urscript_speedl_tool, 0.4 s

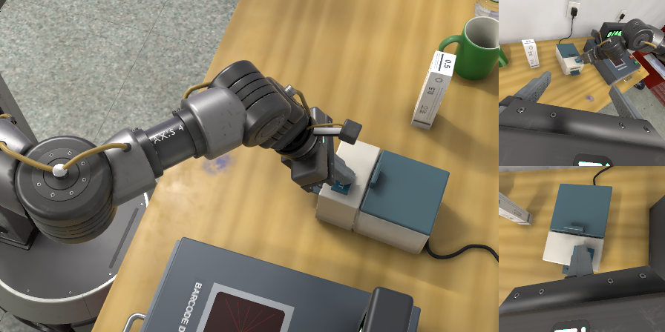R 139 888 487, 59 81 -2, -3 0 -100, 0. L -4 669 752, 41 51 -76, -84 -13 -53, 110. Camera 997, -1 87 49, 100 1 0

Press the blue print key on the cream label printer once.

speedl(in_tool([-0.004, 0.001, 0.005, 0.00, 0.00, 0.00]), a=5) # right
rq_move(254) # right
speedl(in_tool([-0.001, -0.001, 0.000, 0.00, 0.00, 0.00]), a=5) # left
rq_move(0) # left
